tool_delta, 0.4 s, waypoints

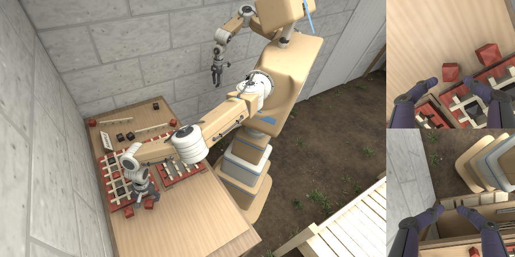R 157 737 1100, 0 100 0, 28 0 -96, 20, tips 0 -19 146, 0 18 147. L -189 840 362, 0 100 0, -100 0 2, 44, tips 0 31 146, 0 -30 146. Base. Camera 1718, 1 73 69, 100 -1 0

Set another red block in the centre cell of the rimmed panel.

R500500500500500500501t500500500i500500500 L501499528500500500499t500500500i500500500 B500500500
